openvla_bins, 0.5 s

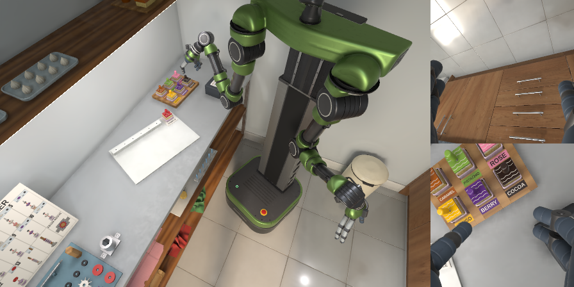R -152 -452 1472, -20 37 91, 85 -40 35, 69, tips 0 -44 145, 12 43 146, -12 43 146. L 560 351 993, 11 87 48, 84 -34 42, 126, tips 0 75 145, 12 -74 147, -12 -74 147. Base. Camera 1119, -3 -59 -81

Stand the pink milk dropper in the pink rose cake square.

144 145 122 130 127 128 141 128 128 128 128 128 128 128 128 128 128 128 128 128 128 128 255 128 128 128 128 128 128 128 128 128 128 128 128
